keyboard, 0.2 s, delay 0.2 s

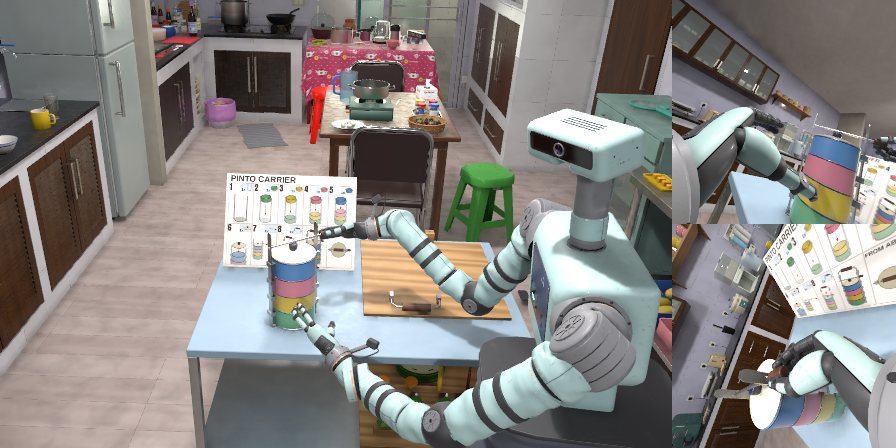R -9 745 1492, -85 -5 -52, -48 50 72, 9, tips 13 27 105, 20 48 105, 5 48 105. L -26 840 1238, -15 0 99, 82 55 13, 81, tips 13 10 103, 18 -89 104, 3 -90 105. Base. Camera 988, 1 43 90, 100 -3 0

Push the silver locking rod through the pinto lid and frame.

R> a5 s3 x9 thumb 0 -1 1
